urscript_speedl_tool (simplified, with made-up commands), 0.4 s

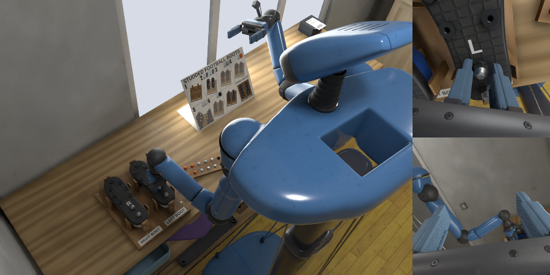R 172 943 1242, -64 -13 -76, -76 24 60, 94. L -146 1456 857, 0 100 0, 95 0 30, 26. Base. Camera 2388, 3 79 61, 100 -4 0

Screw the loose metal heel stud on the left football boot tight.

right: speedl(in_tool([0.000, 0.000, 0.000, 0.00, 0.00, 0.00]), a=5)
right: rq_move(0)
left: speedl(in_tool([0.000, 0.000, 0.002, 0.00, 0.00, -0.03]), a=5)
left: rq_move(221)
set_base([0.000, 0.000, 0.000])
